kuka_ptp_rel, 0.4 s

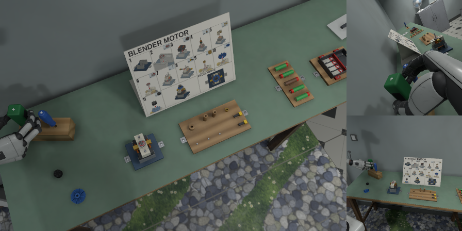R joints -46 68 47 143 -103 42, 788 357 978, 90 -14 -42, -16 -99 -2, 55, tips 21 28 176, 34 104 178, 9 105 178, -14 58 89, -30 56 81. Torso joints 527. Base. Camera 302 -98 1928, 39 -7 -92, -17 -99 0

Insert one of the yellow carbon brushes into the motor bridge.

PTP_REL {A1 -0.16, A2 -0.35, A3 0.45, A4 0.11, A5 -0.13, A6 0.21}
GRIP(55.4)
SET_ring({ring_x 0.2, ring_y -0.8, ring_z 3.3})
SET_little({little_x -0.2, little_y 0.5, little_z 2.7})
